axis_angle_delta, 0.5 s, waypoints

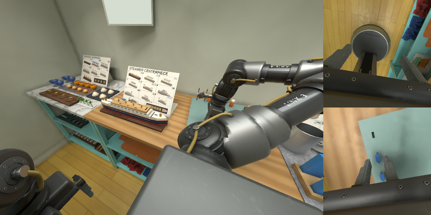R 70 -587 80, 17 3 -99, 16 -99 0, 28. L 316 -20 127, 0 0 -100, 0 -100 0, 110. Base. Head -63 35. Camera 89 -78 489, 37 -73 -58, -89 -45 0

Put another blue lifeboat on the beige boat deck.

right position: -0.4 -0.1 -4.4; rotation: -0.10 0.98 -0.16 0.3
left position: 0.0 0.0 0.0
base: 0.0 0.0 0.0
